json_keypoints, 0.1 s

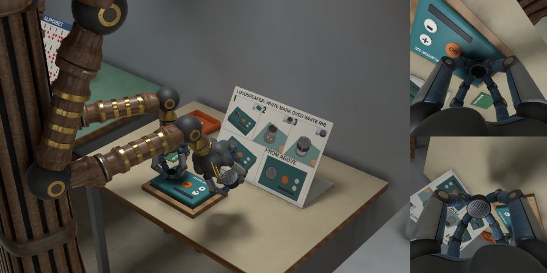R 469 -203 162, 55 6 -83, -37 91 -18, 54, tips 0 -36 178, 37 0 178, 0 37 178, -36 0 178. L 404 59 66, 0 0 -100, -99 -14 0, 38, tips 0 28 179, 29 0 179, 1 -29 179, -29 -1 179. Base. Camera -458 -1544 1286, 46 73 -51, 84 -54 -2
{"right": {"points": [402.8, -209.6, 262.3, 482.3, -236.5, 169.0, 455.4, -169.3, 155.7], "thumb": [0.0, -36.4, 178.4], "index": [37.2, -0.3, 177.8], "middle": [-0.2, 36.9, 178.2], "ring": [-36.2, -0.4, 178.0]}, "left": {"points": [403.6, 59.0, 186.3, 375.3, 55.3, 66.3, 432.4, 63.5, 66.4], "thumb": [0.0, 28.2, 178.9], "index": [28.7, -0.5, 178.5], "middle": [0.5, -29.1, 179.3], "ring": [-28.8, -0.7, 179.1]}, "base": [0.0, 0.0, 0.000]}

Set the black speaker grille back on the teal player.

{"right": {"points": [403.1, -209.4, 262.2, 479.9, -229.5, 167.6, 458.4, -176.0, 156.9], "thumb": [1.0, -24.4, 173.4], "index": [21.4, -1.1, 170.9], "middle": [0.1, 20.9, 171.3], "ring": [-23.1, -0.6, 172.9]}, "left": {"points": [403.3, 59.2, 186.0, 381.6, 56.5, 66.0, 424.6, 62.7, 66.0], "thumb": [0.0, 24.2, 177.9], "index": [23.7, -0.5, 176.5], "middle": [0.5, -23.1, 177.3], "ring": [-22.8, -0.7, 177.1]}, "base": [0.2, -0.1, 0.000]}
